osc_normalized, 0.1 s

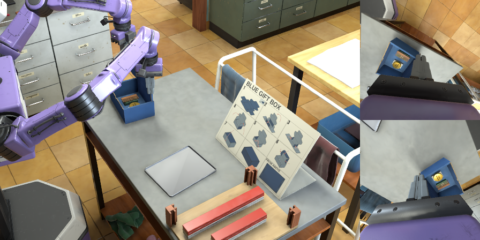R 579 -120 163, 1 2 -100, -94 35 -1, 1. L 559 146 163, 2 -2 -100, 87 49 1, 1. Base. Camera 204 -1449 1140, 27 73 -63, 93 -35 -1

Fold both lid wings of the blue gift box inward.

[-0.036, 0.034, 0.000, 0.003, 0.004, -0.220, 1.00, -0.031, -0.038, -0.001, 0.001, -0.002, 0.229, 1.00, 0.000, 0.000, 0.000]
